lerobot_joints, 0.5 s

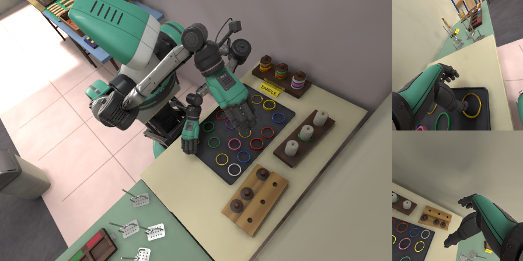R joints 133 6 -76 52 -106 102 -128, 586 -17 472, 0 0 -100, 99 -17 0, 96, tips 15 -12 123, 21 106 124, 4 106 125, -13 107 122, -28 104 102. L joints 77 40 -90 134 40 -51 38, 333 -76 48, 8 -17 -98, -41 89 -19, 70, tips 15 -4 124, 21 -89 126, 4 -89 125, -12 -89 121, -27 -91 108. Torso joints 203. Base. Camera 816 -288 985, -46 26 -85, 73 66 -20
{"right_j1.pos": 133.0, "right_j2.pos": 5.9, "right_j3.pos": -76.2, "right_j4.pos": 51.9, "right_j5.pos": -105.7, "right_j6.pos": 102.3, "right_j7.pos": -128.2, "right_grip.pos": 100, "right_thumb_x.pos": 15.0, "right_thumb_y.pos": -12.0, "right_thumb_z.pos": 123.1, "right_index_x.pos": 21.1, "right_index_y.pos": 105.6, "right_index_z.pos": 124.2, "right_middle_x.pos": 4.0, "right_middle_y.pos": 106.3, "right_middle_z.pos": 125.3, "right_ring_x.pos": -12.5, "right_ring_y.pos": 106.7, "right_ring_z.pos": 121.6, "right_little_x.pos": -28.1, "right_little_y.pos": 104.4, "right_little_z.pos": 102.2, "left_j1.pos": 76.9, "left_j2.pos": 40.0, "left_j3.pos": -89.9, "left_j4.pos": 134.2, "left_j5.pos": 39.9, "left_j6.pos": -50.9, "left_j7.pos": 37.8, "left_grip.pos": 73, "left_thumb_x.pos": 14.7, "left_thumb_y.pos": -4.4, "left_thumb_z.pos": 124.0, "left_index_x.pos": 21.3, "left_index_y.pos": -89.2, "left_index_z.pos": 125.7, "left_middle_x.pos": 3.7, "left_middle_y.pos": -89.3, "left_middle_z.pos": 125.3, "left_ring_x.pos": -12.2, "left_ring_y.pos": -88.9, "left_ring_z.pos": 121.1, "left_little_x.pos": -27.2, "left_little_y.pos": -91.0, "left_little_z.pos": 108.4, "t1.pos": 203.2, "forward.pos": 0.0, "left.pos": 0.0, "turn_left.pos": 0.0}

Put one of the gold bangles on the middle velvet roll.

{"right_j1.pos": 133.0, "right_j2.pos": 5.9, "right_j3.pos": -76.2, "right_j4.pos": 51.9, "right_j5.pos": -105.7, "right_j6.pos": 102.3, "right_j7.pos": -128.2, "right_grip.pos": 100, "right_thumb_x.pos": 14.9, "right_thumb_y.pos": -12.0, "right_thumb_z.pos": 123.1, "right_index_x.pos": 21.1, "right_index_y.pos": 105.6, "right_index_z.pos": 124.3, "right_middle_x.pos": 3.9, "right_middle_y.pos": 106.3, "right_middle_z.pos": 125.3, "right_ring_x.pos": -12.6, "right_ring_y.pos": 106.7, "right_ring_z.pos": 121.6, "right_little_x.pos": -28.2, "right_little_y.pos": 104.3, "right_little_z.pos": 102.2, "left_j1.pos": 75.2, "left_j2.pos": 39.6, "left_j3.pos": -90.8, "left_j4.pos": 132.9, "left_j5.pos": 37.8, "left_j6.pos": -49.8, "left_j7.pos": 37.6, "left_grip.pos": 73, "left_thumb_x.pos": 14.8, "left_thumb_y.pos": -4.5, "left_thumb_z.pos": 124.0, "left_index_x.pos": 21.2, "left_index_y.pos": -89.7, "left_index_z.pos": 125.6, "left_middle_x.pos": 3.7, "left_middle_y.pos": -89.9, "left_middle_z.pos": 125.3, "left_ring_x.pos": -12.1, "left_ring_y.pos": -89.1, "left_ring_z.pos": 121.1, "left_little_x.pos": -27.2, "left_little_y.pos": -91.1, "left_little_z.pos": 108.3, "t1.pos": 203.2, "forward.pos": -0.1, "left.pos": 0.2, "turn_left.pos": 0.0}
